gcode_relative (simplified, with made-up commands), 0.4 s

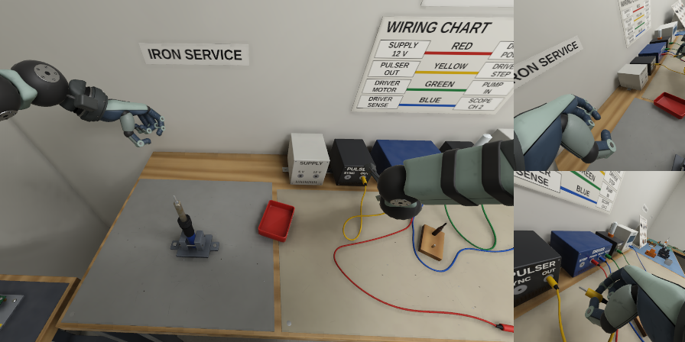R 518 -356 84, 50 6 -86, 25 -97 8, 2, tips 15 28 90, 15 47 92, 6 38 53, -9 36 47. L 540 231 259, -18 -39 -90, -90 43 0, 12, tips 14 -22 91, 14 -57 92, 5 -36 63, -8 -34 56. Base. Head 0 45. Camera 135 0 569, 70 0 -71, 0 -100 0

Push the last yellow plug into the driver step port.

T1 G91 G1 X20.0 Y-71.2 Z-30.9 A-0.6 B-0.3 C-8.7 S0.0
T2 G91 G1 X0.1 Y-0.5 Z0.1 A0.0 B0.0 C0.0 S12.2
